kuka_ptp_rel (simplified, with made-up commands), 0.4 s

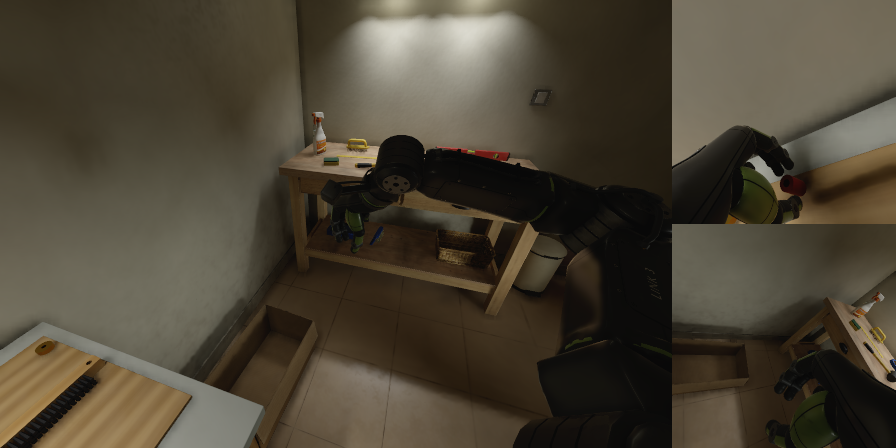R joints 110 69 -92 118 76 -77 51, 467 -284 262, -1 0 -100, 100 0 -1, 30, tips 15 24 124, 24 69 125, 6 69 125, -10 40 66, -21 39 59. L joints 78 58 -92 52 59 -56 66, 576 600 46, 0 -1 -100, -54 -84 1, 30, tips 15 -24 124, 24 -69 126, 6 -69 125, -10 -40 66, -22 -39 59. Torso joints 446. Base. Camera 101 -44 586, 73 -42 -54, -50 -87 0

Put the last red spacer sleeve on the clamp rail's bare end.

R: GRIP(30.1)
L: PTP_REL {A1 -0.64, A2 -0.17, A3 -0.02, A4 -0.22, A5 -0.31, A6 0.52, A7 0.58}
L: GRIP(29.7)
